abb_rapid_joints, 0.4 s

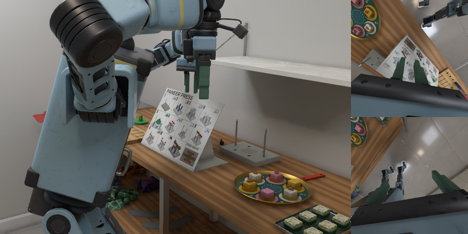R joints 16 121 40 121 -44 100 -133, 290 -321 441, 0 0 -100, 0 -100 0, 110. L joints 124 63 -74 135 117 -106 -36, 303 258 330, 0 1 -100, -92 38 0, 23. Torso joints 469. Base. Camera 210 -1198 603, 2 97 -25, 100 -2 2
T_ROB_R: MoveAbsJ [15.9,121.3,39.5,121.2,-44.1,99.6,-132.6], vmax, fine, tool0;
T_ROB_R: g_MoveTo 110.0;
T_ROB_L: MoveAbsJ [123.9,62.9,-74.1,134.9,116.5,-105.8,-35.9], vmax, fine, tool0;
T_ROB_L: g_MoveTo 23.5;
Set_torso [468.9];
Set_base [0.0,0.0,0.0];

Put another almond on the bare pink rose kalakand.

T_ROB_R: MoveAbsJ [16.0,121.3,39.6,121.2,-44.0,99.6,-132.5], vmax, fine, tool0;
T_ROB_L: MoveAbsJ [123.9,63.1,-74.0,135.0,116.6,-105.8,-36.0], vmax, fine, tool0;
Set_base [-21.7,63.3,-0.7];
